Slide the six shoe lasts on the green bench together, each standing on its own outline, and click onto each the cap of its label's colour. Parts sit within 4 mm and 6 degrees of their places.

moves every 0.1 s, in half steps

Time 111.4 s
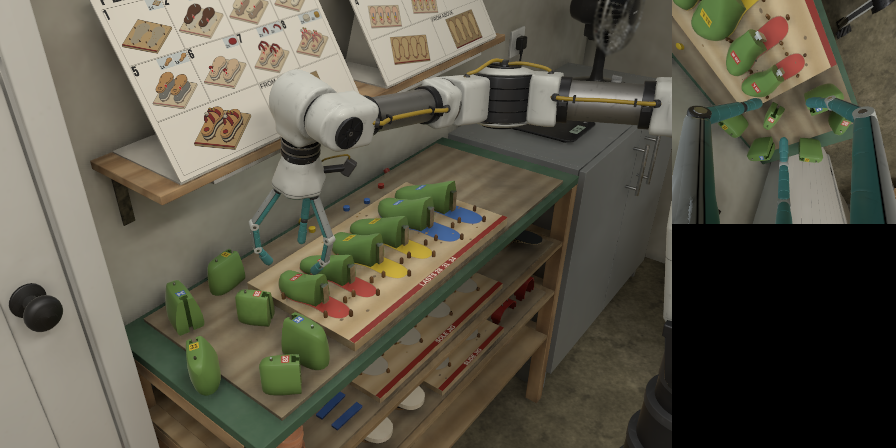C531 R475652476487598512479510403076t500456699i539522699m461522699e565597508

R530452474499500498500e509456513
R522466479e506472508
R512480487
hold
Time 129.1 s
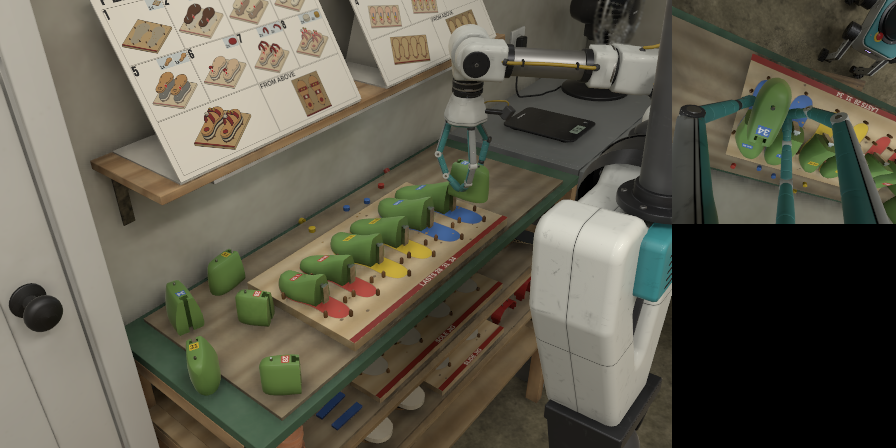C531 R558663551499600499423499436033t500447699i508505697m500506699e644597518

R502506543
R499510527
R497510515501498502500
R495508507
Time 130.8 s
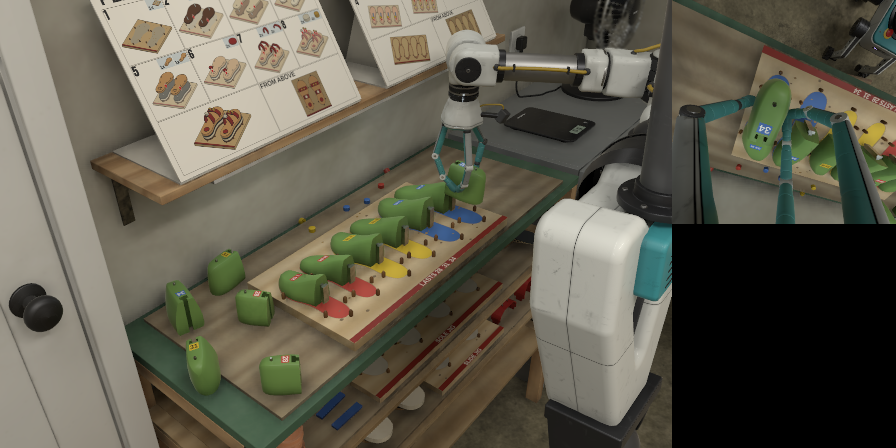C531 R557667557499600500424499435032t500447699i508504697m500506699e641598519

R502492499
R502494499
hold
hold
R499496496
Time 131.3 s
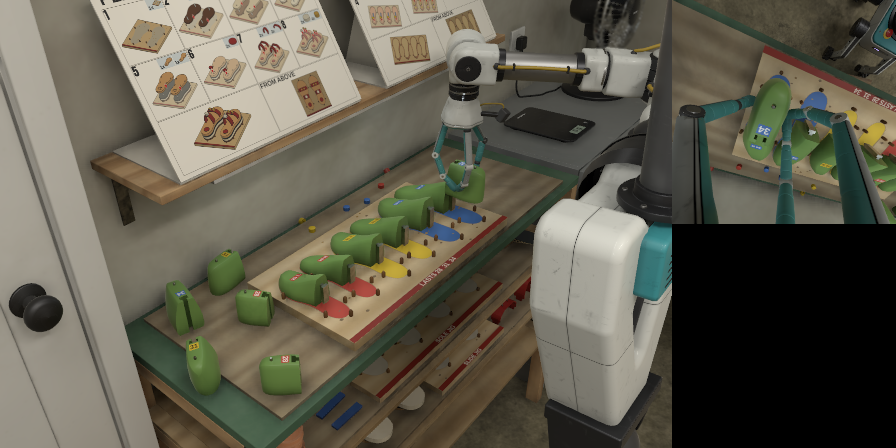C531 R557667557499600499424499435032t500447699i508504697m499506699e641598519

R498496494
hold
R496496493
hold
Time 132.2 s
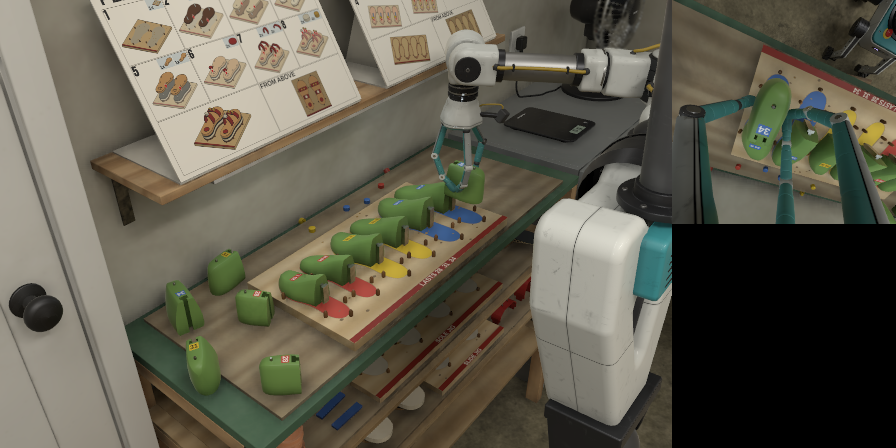C531 R557667557499600499424499435032t500447699i508504697m499506699e641598519

hold
R500498497
hold
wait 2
R500500497
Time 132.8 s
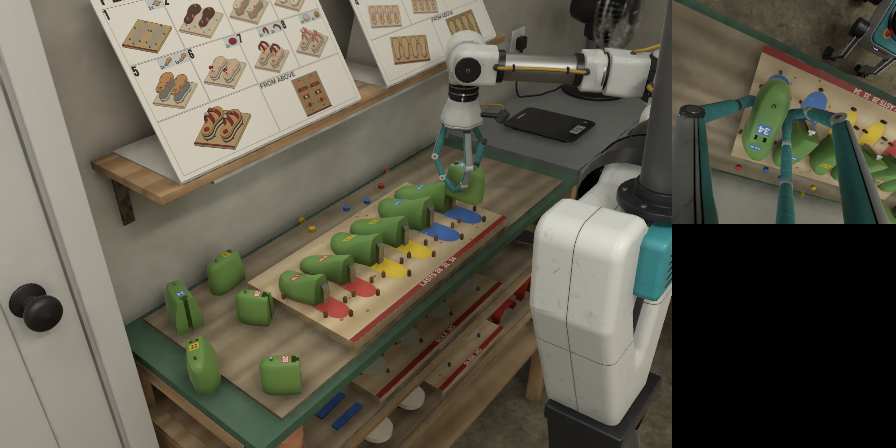C531 R557667557499600499424499435032t500447699i508504697m499506699e641598519

R500502497
R500510497
R502516496
R502526496
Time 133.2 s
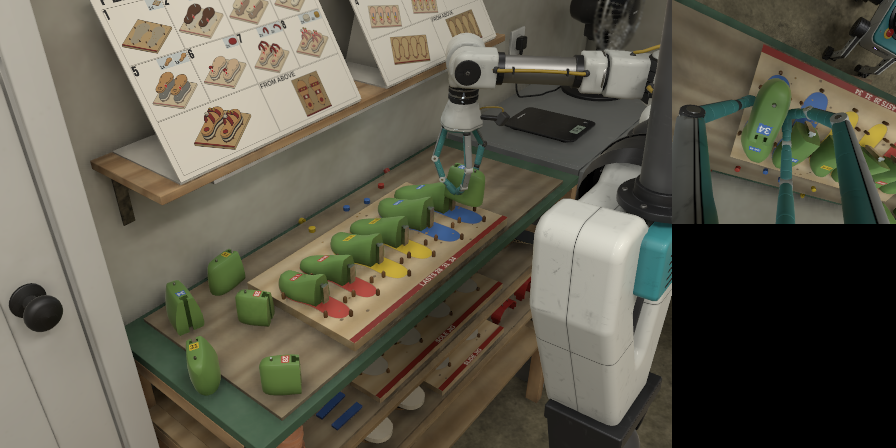C531 R557669557499600499424499435032t500447699i508504697m499506699e641598519

R502532496
R502542496
R499550498
R499544498
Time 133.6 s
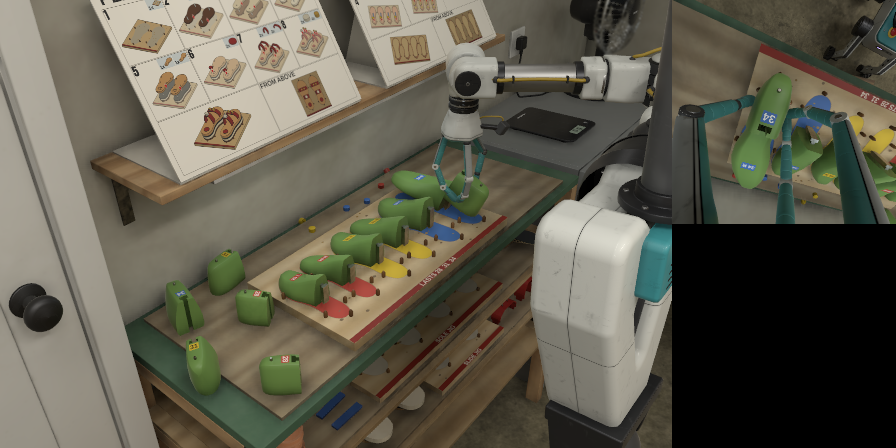C531 R557673557499600500424499435033t500446699i508504697m500505698e642600519

R500532497
R502520496
R500510497t501516499i491495496m513489493
Rt500505500i497498499m504496498
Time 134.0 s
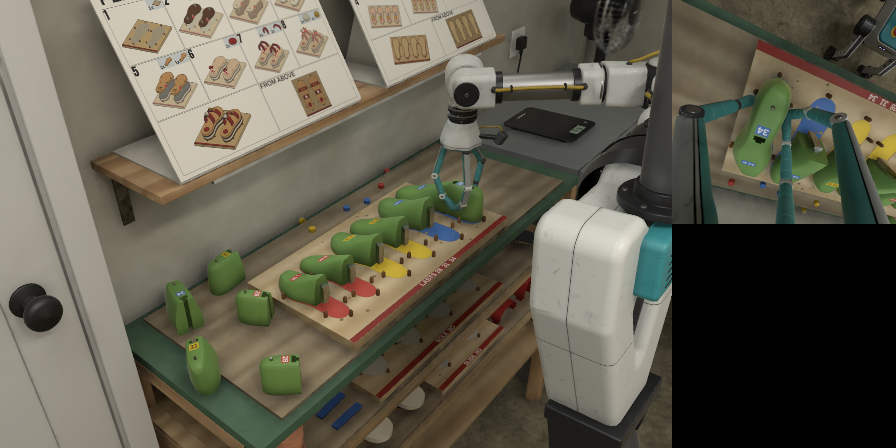C531 R557679557499600499424499435032t500446699i507504696m500505699e641601519

R500502497t500499500i501500500m499500500
Rt500498500i501500500m498500500
Rt500498500i501501500m498500500
Rt500498500i502501500m498500500
Rt500495500i507504501m493502500
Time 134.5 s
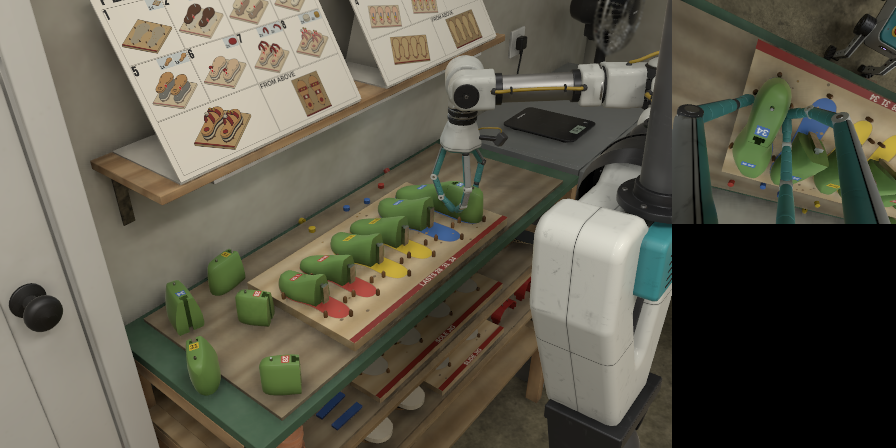C531 R557680557499600499424499435037t500443699i510506697m498507699e641601519

Rt500490500i520511502m480508500
Rt500487500i528516502m466514499
Rt500485501i530518502m466516500
Rt500491501i520512501m475513501
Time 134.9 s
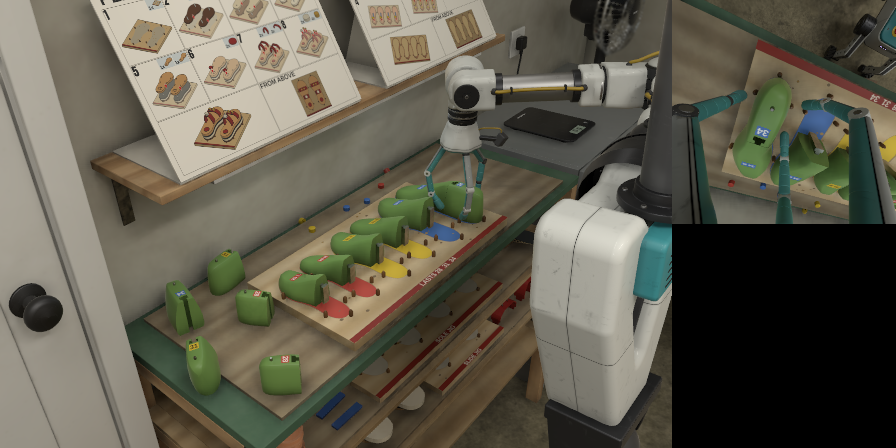C531 R557680557499600499424499435089t500429699i537521699m466520699e641601519

Rt500497500m486508500
Rt500503500i504502500m493504500
Rt500504500
Rt500504500
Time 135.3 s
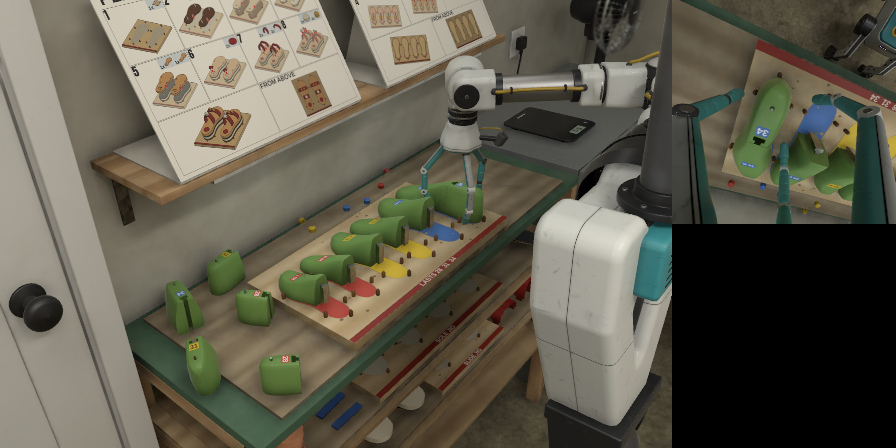C531 R557680557499600499424499435109t500427699i547527700m453528699e641601518

Rt500504500
Rt500504500
Rt500504500
Rt500505500
Rt500505500
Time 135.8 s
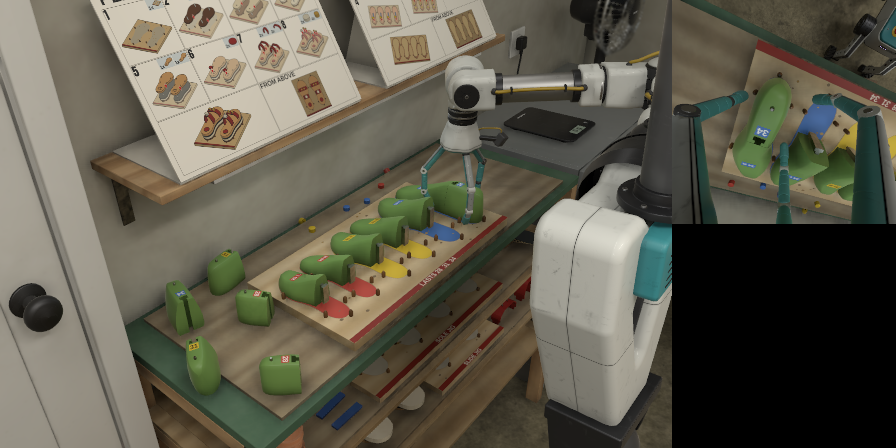C531 R557680557499600499424499435105t500434699i548528700m452528699e641601518

Rt500505500
Rt500504500
Rt500504500
Rt500504500
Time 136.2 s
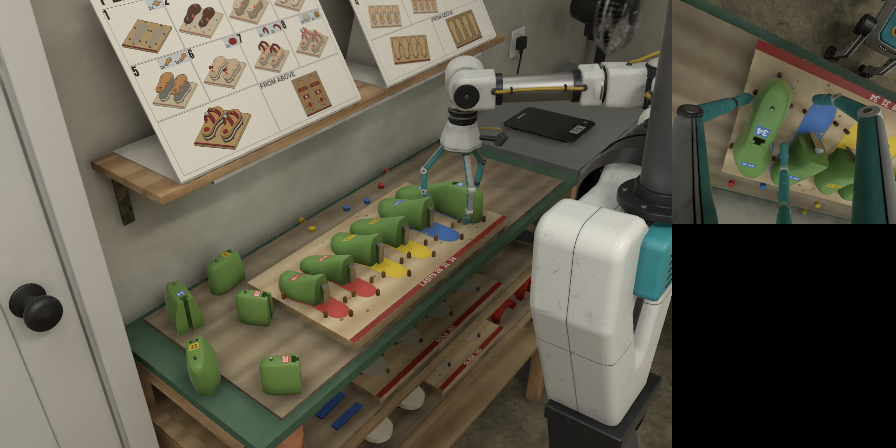C531 R557680557499600499424499435101t500440699i548528700m452528699e641601518

Rt500504500
Rt500504500
hold
Rt500501500
hold
Rt500501500
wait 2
R500492497
R500484497
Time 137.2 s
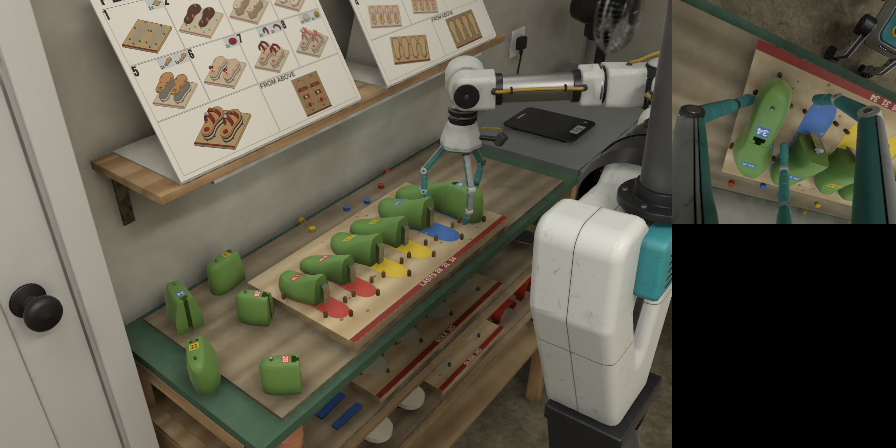C531 R557680557499600499424499435098t500444699i548528700m452528699e641601519

R500466497
R502448499
R503430497504506499500
R502418496512510498500t500503500i498499500m503498500
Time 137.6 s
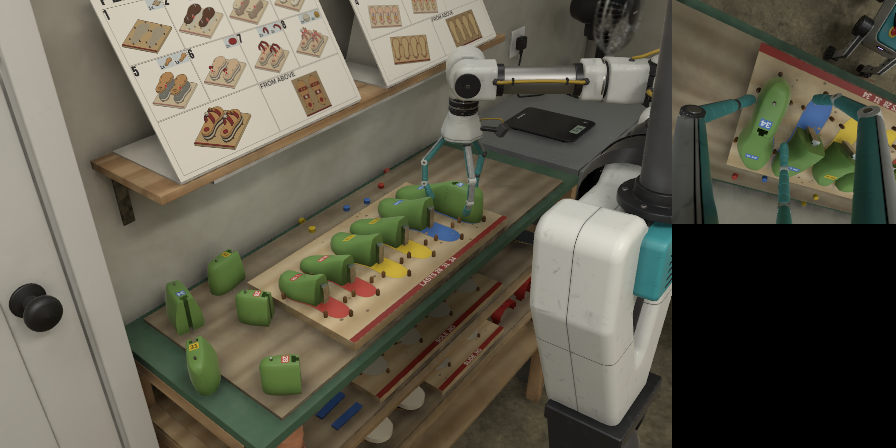C531 R557673557499600500423499436098t500445699i548528700m452528699e642600518

R489426481513514497500i497498500m504498500
R470438465516516497500t500509500i489494499m511493500e485490507
R441462440513514497500t500501500i499500500m501499500e465492517
R418480420509512498500i501500500e449500523
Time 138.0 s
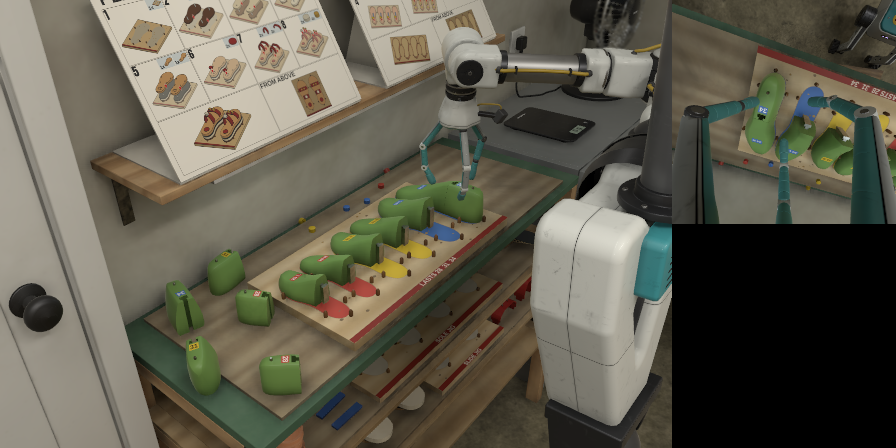C531 R554663553501600508418505442082t500452699i541524699m460523699e640598519

R404492406506508498500t500497500i504502500
R398498398504508499500
R395500395
R396500394503506500500
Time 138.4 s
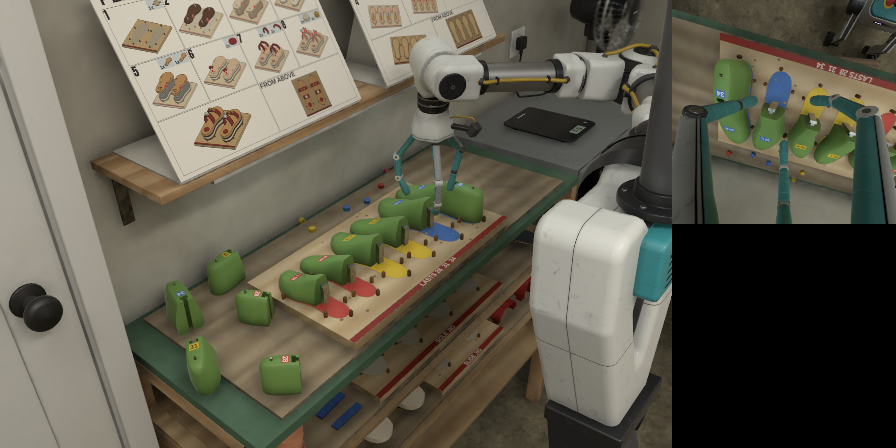C531 R540663540502599511416507446090t500448699i544526699m455526699e628599524

R394500394503506500500
R395502392503506500500e389514518
R394502394503506500500e383512513
R395500395503508500500e382508509
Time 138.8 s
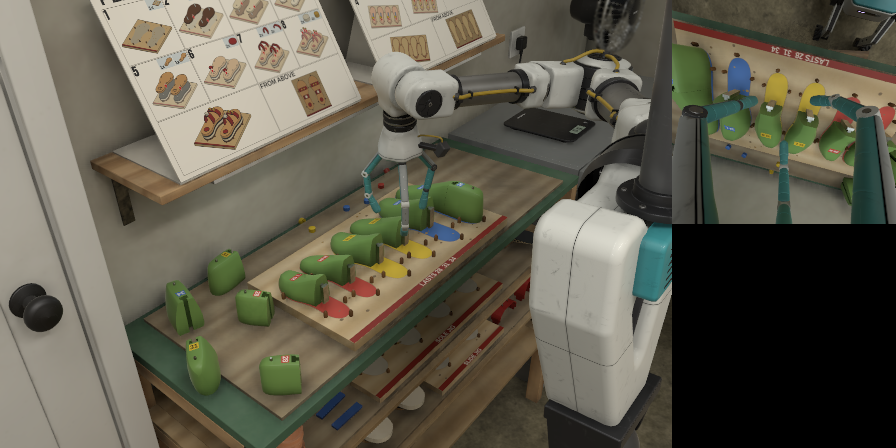C531 R522663522503599512414509449090t500448699i545526699m455526699e609602527

R395500395503508500500e376506503
R395500395503506500500e373502495
R396502394503506500500e369484488
R396500394504506502500e367480479
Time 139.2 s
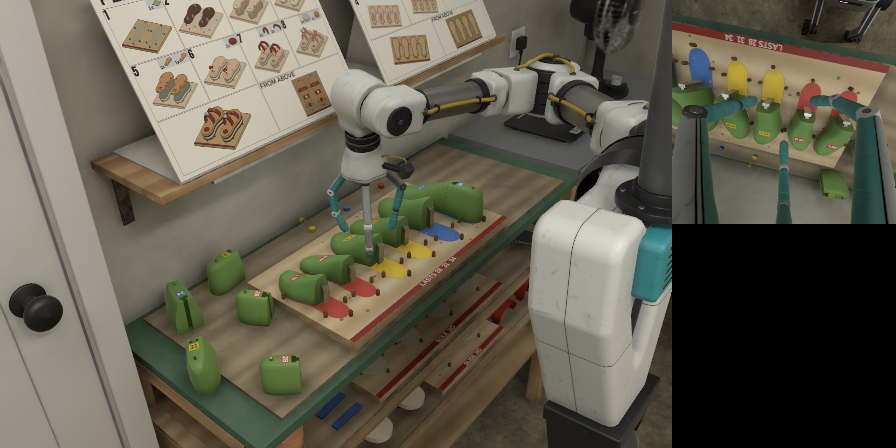C531 R507664507503599514412510453090t500448699i545526699m455526699e587602527

R395500395504506502500e369480472
R395500395504506502500e371468466
R395502395503506500500e371470457
R396500394504506502500e371476447
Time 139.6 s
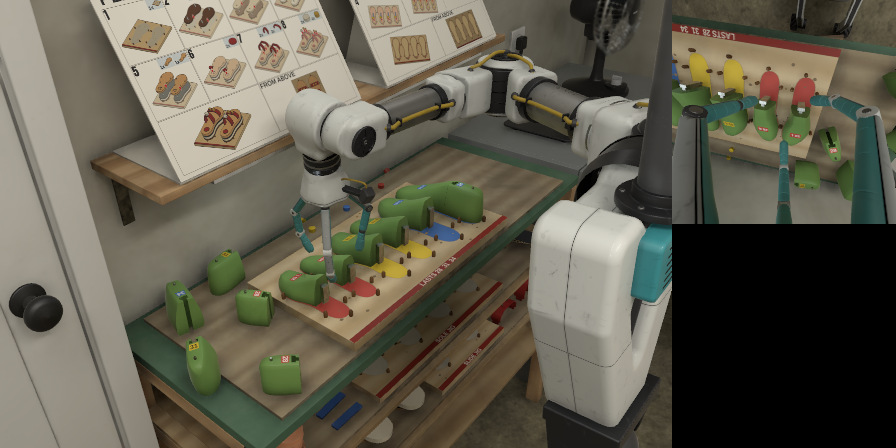C531 R488664489504599516411511456090t500448699i545526699m455526699e565597521

R396502394504506502500e374490439
R396502394504506502500
R395502395504506502500
R395502395504508502500
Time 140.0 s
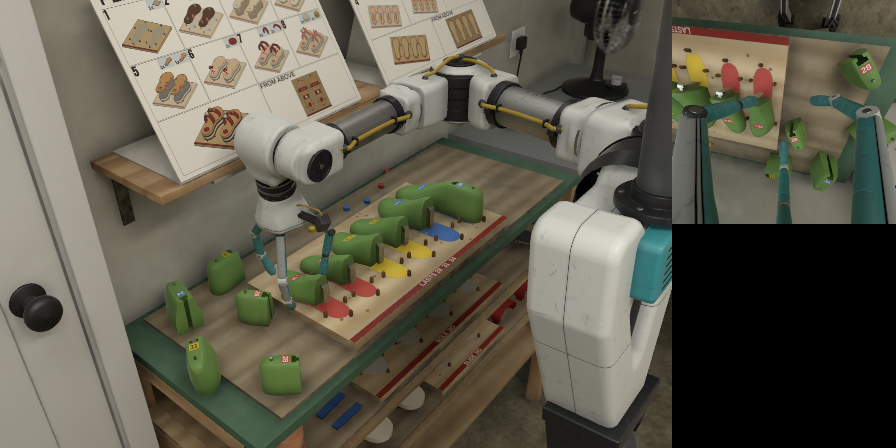C531 R471665472505598518409512460090t500448699i545526699m455526699e544596510

R395504398504508502500
R392508401504508502500
R387512407507510502500e397502385
R384518413508512503500e401502374
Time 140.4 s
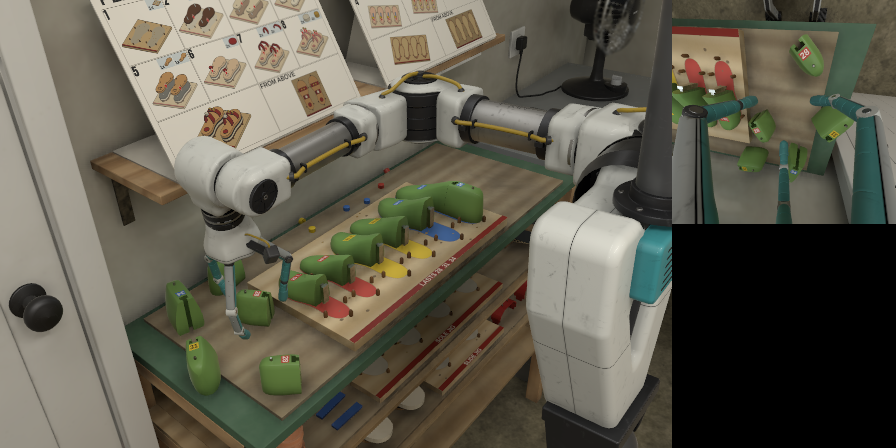C531 R454666457506598520407513465090t500448699i545526699m455526699e527596493

R382522420510512502500e410504364
R387526426510512502500e421510357
R403528438508510503500e431514367
R423530453508508503500e455516389
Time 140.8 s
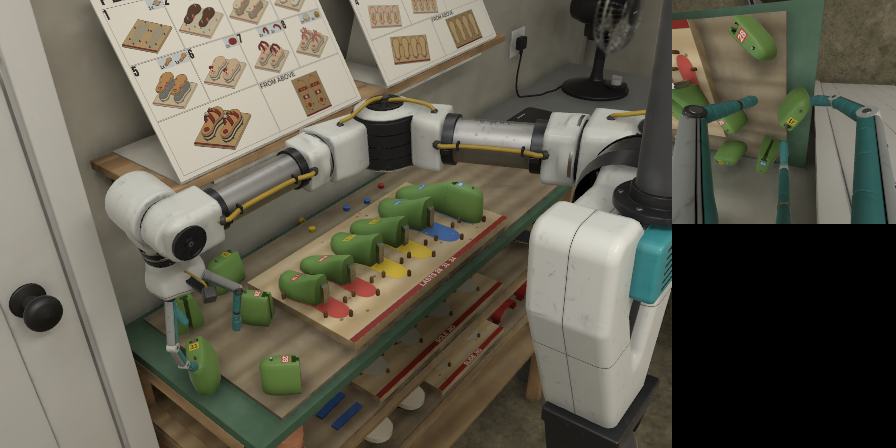C531 R436670445507597524405514472090t500448699i545526699m455526699e512597470

R450524472505506503500
R473518486
hold
R499504498
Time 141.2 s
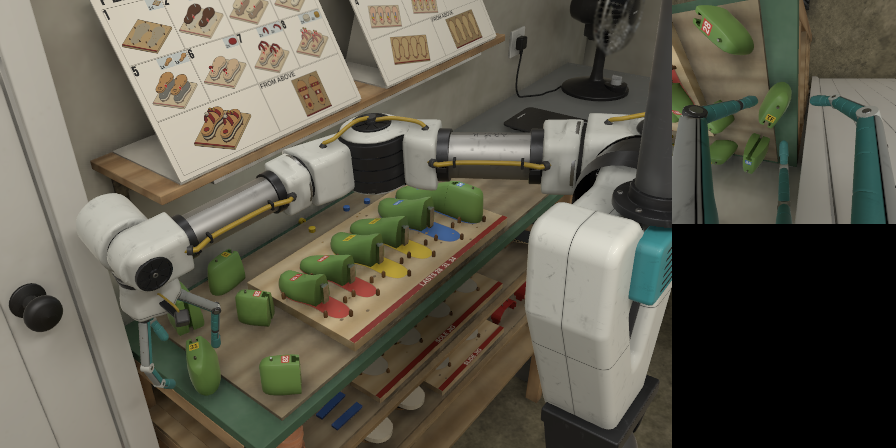C531 R429674442507596526404514475090t500448699i545526699m455526699e509599460

hold
hold
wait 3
R503498500
hold
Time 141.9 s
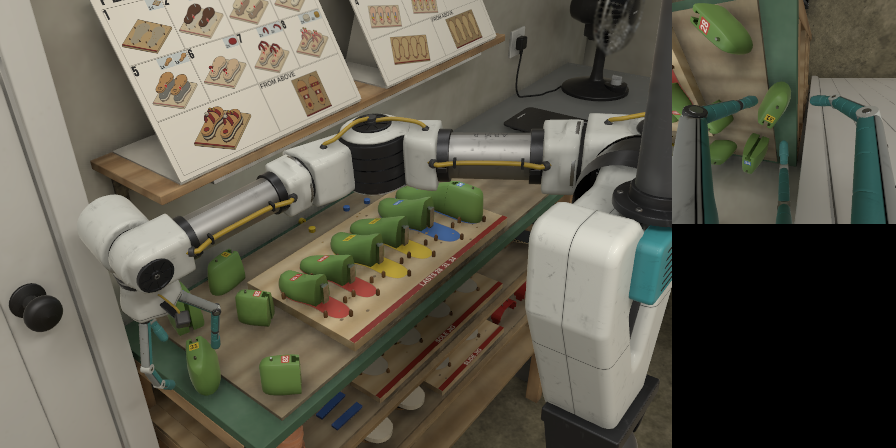C531 R429674442507596526404513475090t500448699i545526699m455526699e509599460

hold
R503504500
R503510503502502499500
R504524507503502497500
R503534510502502496500
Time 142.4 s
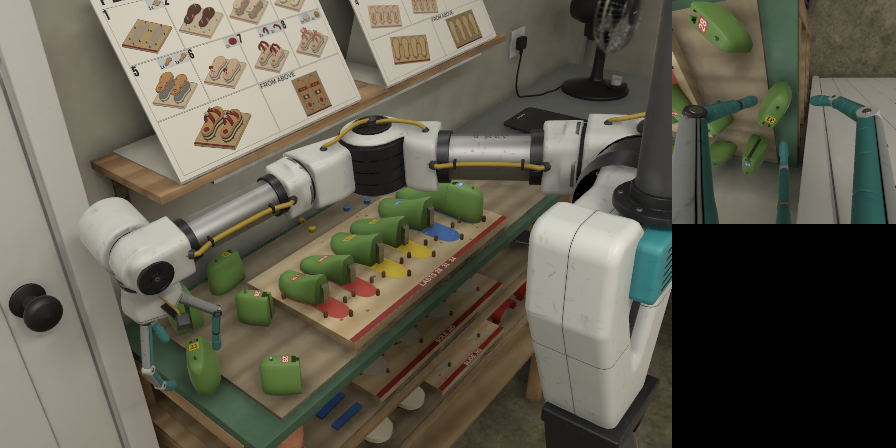C531 R429675442507596527404514475090t500448699i545526699m455526699e509600460

R503546513502502496500
R505550515
R506546513
R506538510
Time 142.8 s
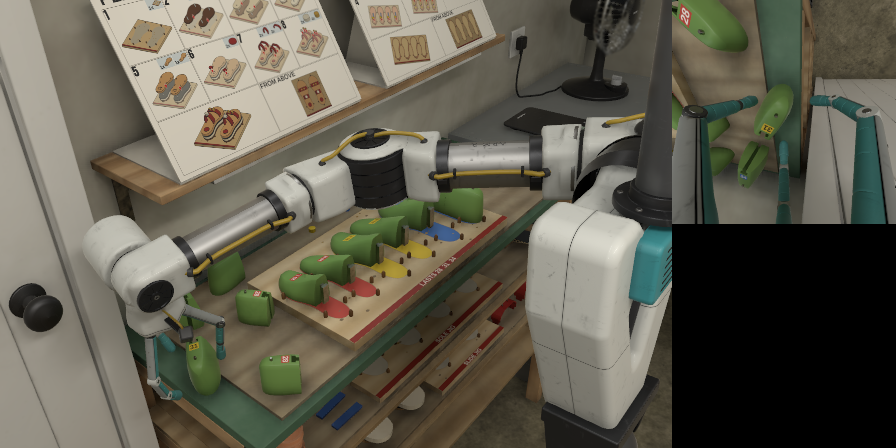C531 R430684445509596527404516476090t500448699i545526699m455526699e509605459

R504526507
R504516505
hold
R503502500
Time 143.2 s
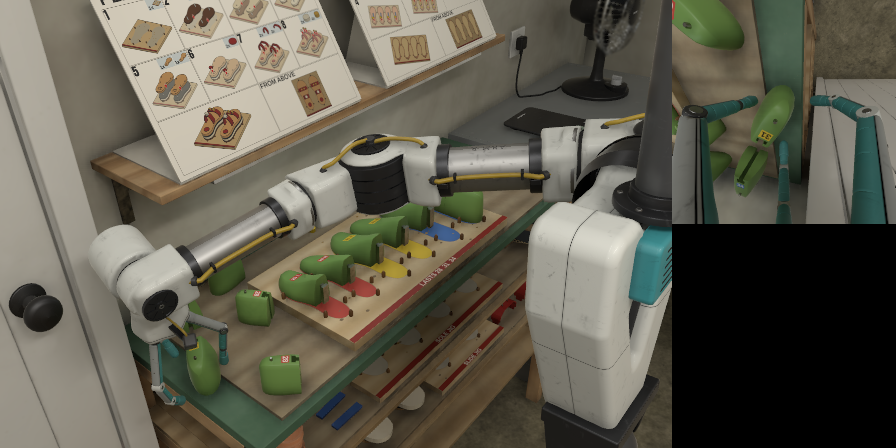C531 R430687446509596527404516476090t500448699i545526699m455526699e509607459

hold
Rt500503500i497499500m503499500
Rt500505500i496498500m505498500
Rt500505500i496498500
